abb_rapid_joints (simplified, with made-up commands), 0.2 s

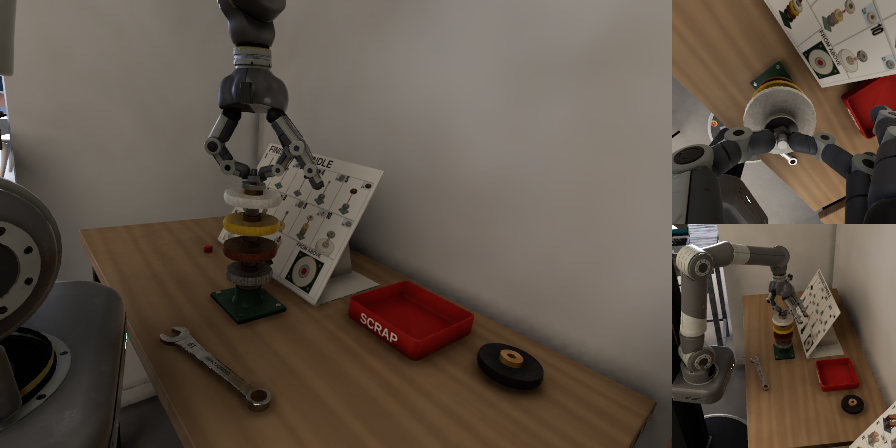R joints -43 4 8 109 -27 78 54, 358 339 247, 6 -3 -100, 92 -39 7, 13, tips 0 -21 158, 30 103 172, 0 15 159, -30 108 170. Torso joints 630. Camera 199 -324 374, 42 86 -28, 91 -41 11
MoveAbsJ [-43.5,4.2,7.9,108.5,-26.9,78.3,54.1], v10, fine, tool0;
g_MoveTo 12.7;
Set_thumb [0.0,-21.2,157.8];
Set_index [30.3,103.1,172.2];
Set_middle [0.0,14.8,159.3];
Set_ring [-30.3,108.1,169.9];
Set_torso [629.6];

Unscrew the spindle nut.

MoveAbsJ [-42.0,3.4,8.9,109.6,-25.4,76.2,31.4], v30, fine, tool0;
g_MoveTo 0.0;
Set_thumb [0.0,-17.4,156.4];
Set_index [30.3,102.4,172.7];
Set_middle [0.0,9.8,157.6];
Set_ring [-30.3,106.6,170.7];
